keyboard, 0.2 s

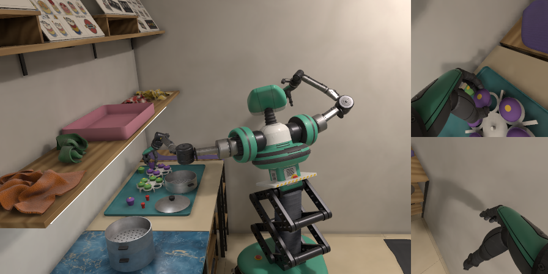R 502 540 2257, 0 100 1, -41 -1 91, 96, tips 15 -12 123, 21 106 124, 4 106 125, -13 107 122, -28 104 102. L -416 823 2057, -2 100 1, 91 2 -42, 37, tips 15 -19 124, 24 -72 126, 6 -71 125, -9 -40 61, -21 -39 55. Base. Camera 885, -2 31 95, 100 8 0

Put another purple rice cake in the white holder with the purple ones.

L> d2 f1 s1 x15 little -1 -1 -1
